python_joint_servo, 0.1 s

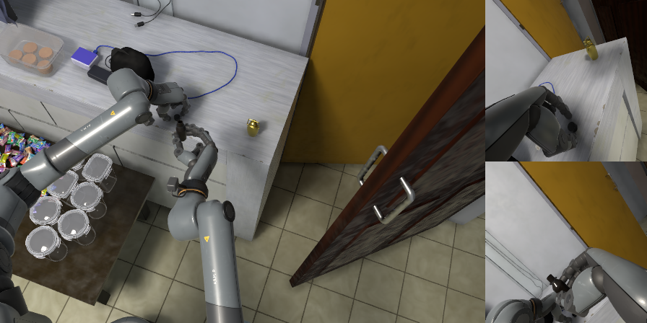R joints 73 5 -62 68 -147 17 -63, 514 387 1026, -17 96 -20, 99 17 0, 15, tips 18 29 123, 25 61 125, 6 59 124, -14 42 57. L joints 3 48 14 95 45 -70 5, 540 560 843, 0 0 -100, -98 -18 0, 14, tips 17 -25 123, 25 -68 125, 6 -44 75, -13 -40 67. Torso joints 598. Camera 393 -96 1904, 22 37 -90, 90 -43 4
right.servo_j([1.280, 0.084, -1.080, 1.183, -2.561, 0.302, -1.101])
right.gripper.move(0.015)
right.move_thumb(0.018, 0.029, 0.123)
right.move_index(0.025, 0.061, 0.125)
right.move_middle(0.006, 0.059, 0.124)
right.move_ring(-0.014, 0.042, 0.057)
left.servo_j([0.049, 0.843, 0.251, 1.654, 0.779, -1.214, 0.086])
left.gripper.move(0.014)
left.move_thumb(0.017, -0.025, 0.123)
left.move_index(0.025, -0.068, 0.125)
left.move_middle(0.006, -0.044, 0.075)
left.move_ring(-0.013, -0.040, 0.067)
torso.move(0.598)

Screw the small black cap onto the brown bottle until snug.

right.servo_j([1.279, 0.085, -1.080, 1.183, -2.561, 0.302, -1.101])
right.gripper.move(0.000)
right.move_thumb(0.024, 0.071, 0.101)
right.move_index(0.023, 0.037, 0.114)
right.move_middle(0.006, 0.040, 0.113)
right.move_ring(-0.013, 0.042, 0.057)
left.servo_j([0.047, 0.838, 0.246, 1.647, 0.774, -1.204, 0.082])
left.move_index(0.025, -0.068, 0.124)
left.move_middle(0.006, -0.044, 0.076)
